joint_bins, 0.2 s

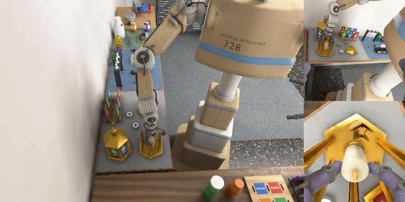R joints 58 33 -98 60 -53 -11 127, 400 -335 91, 1 1 -100, 98 -20 1, 31, tips 0 -23 145, 0 24 146. L joints 30 64 -13 123 -67 42 170, 292 185 515, -11 -93 -36, -92 -4 39, 126, tips 0 75 146, 0 -74 147. Torso joints 746. Base. Camera 913 -153 1074, -61 -21 -77, -32 95 0

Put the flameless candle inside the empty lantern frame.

125 124 127 119 131 131 124 33 128 128 128 128 128 128 128 128 128 128 128 128 128 255 128 128 128 128 128 128 128 128 128 128
